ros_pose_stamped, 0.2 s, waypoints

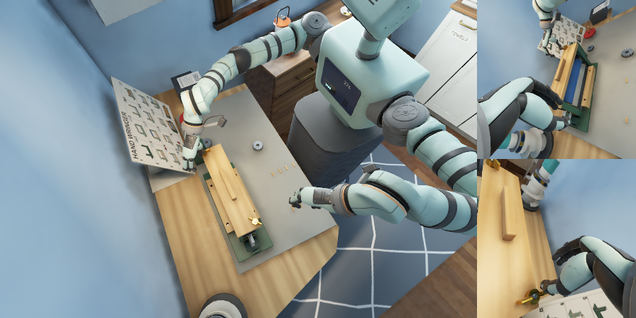R 662 24 225, 1 0 -100, 75 66 0, 39, tips 12 14 104, 18 66 105, 3 65 105. L 451 313 315, 0 0 -100, -77 64 0, 23, tips 13 -21 105, 17 -57 105, 4 -57 105. Base. Camera 642 394 875, -14 -43 -89, -91 42 -6
right_pose: {position: {x: 0.6624, y: 0.0245, z: 0.2252}, orientation: {x: 0.411, y: 0.912, z: 0.001, w: 0.002}}
right_gripper: {position: 0.0389}
right_thumb: {thumb_x: 0.0116, thumb_y: 0.0141, thumb_z: 0.1040}
right_index: {index_x: 0.0176, index_y: 0.0658, index_z: 0.1050}
right_middle: {middle_x: 0.0031, middle_y: 0.0654, middle_z: 0.1054}
left_pose: {position: {x: 0.4508, y: 0.3129, z: 0.3145}, orientation: {x: 0.423, y: -0.906, z: 0.001, w: 0.000}}
left_gripper: {position: 0.0235}
left_thumb: {thumb_x: 0.0125, thumb_y: -0.0212, thumb_z: 0.1047}
left_index: {index_x: 0.0172, index_y: -0.0572, index_z: 0.1053}
left_middle: {middle_x: 0.0036, middle_y: -0.0575, middle_z: 0.1053}
base: {forward: 0.0000, left: 0.0000, turn_left: 0.000}

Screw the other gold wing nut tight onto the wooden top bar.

right_pose: {position: {x: 0.6558, y: 0.0356, z: 0.2257}, orientation: {x: 0.379, y: 0.925, z: 0.001, w: 0.002}}
right_gripper: {position: 0.0450}
right_thumb: {thumb_x: 0.0109, thumb_y: 0.0080, thumb_z: 0.1040}
right_index: {index_x: 0.0176, index_y: 0.0659, index_z: 0.1050}
right_middle: {middle_x: 0.0031, middle_y: 0.0655, middle_z: 0.1054}
left_pose: {position: {x: 0.4506, y: 0.3124, z: 0.3148}, orientation: {x: 0.424, y: -0.906, z: 0.001, w: 0.000}}
left_gripper: {position: 0.0240}
left_thumb: {thumb_x: 0.0125, thumb_y: -0.0209, thumb_z: 0.1049}
left_index: {index_x: 0.0173, index_y: -0.0574, index_z: 0.1053}
left_middle: {middle_x: 0.0037, middle_y: -0.0573, middle_z: 0.1057}
base: {forward: 0.0001, left: 0.0000, turn_left: 0.000}
